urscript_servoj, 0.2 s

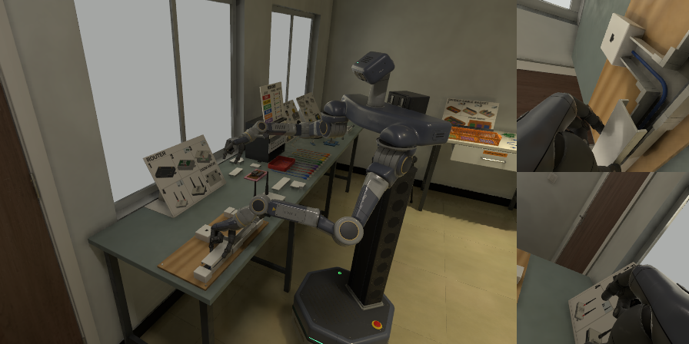R joints 87 71 -85 94 108 -34 -34, 549 -337 978, 45 29 -84, 79 31 53, 38, tips 15 10 124, 15 83 125, 6 44 74, -10 40 66, -22 39 59. L joints 21 50 -59 66 20 -52 -19, 686 139 818, 38 39 -84, -72 70 0, 25, tips 14 -18 124, 16 -72 125, 6 -45 62, -10 -43 56, -22 -41 51. Torso joints 533. Base. Camera 796 1005 1530, -25 -87 -41, -96 27 3
servoj([1.5134, 1.2308, -1.4760, 1.6453, 1.8821, -0.6016, -0.5970]) # right
rq_move(153) # right
set_thumb([0.015, 0.010, 0.124]) # right
set_index([0.015, 0.083, 0.125]) # right
set_middle([0.006, 0.044, 0.074]) # right
set_ring([-0.010, 0.040, 0.066]) # right
set_little([-0.022, 0.039, 0.059]) # right
servoj([0.3730, 0.8779, -1.0256, 1.1502, 0.3548, -0.9036, -0.3289]) # left
rq_move(188) # left
set_thumb([0.014, -0.018, 0.124]) # left
set_index([0.016, -0.072, 0.125]) # left
set_middle([0.006, -0.045, 0.062]) # left
set_ring([-0.010, -0.043, 0.056]) # left
set_little([-0.022, -0.041, 0.051]) # left
set_torso([0.533])
set_base([0.000, 0.000, 0.0000])

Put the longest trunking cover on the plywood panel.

rq_move(154) # right
set_index([0.015, 0.084, 0.125]) # right
set_middle([0.006, 0.044, 0.075]) # right
set_little([-0.021, 0.039, 0.060]) # right
servoj([0.3706, 0.8698, -1.0263, 1.1355, 0.3487, -0.8855, -0.3300]) # left
rq_move(226) # left
set_thumb([0.015, -0.032, 0.122]) # left
set_index([0.017, -0.059, 0.122]) # left
set_little([-0.021, -0.041, 0.051]) # left
set_base([0.000, 0.000, 0.0004])
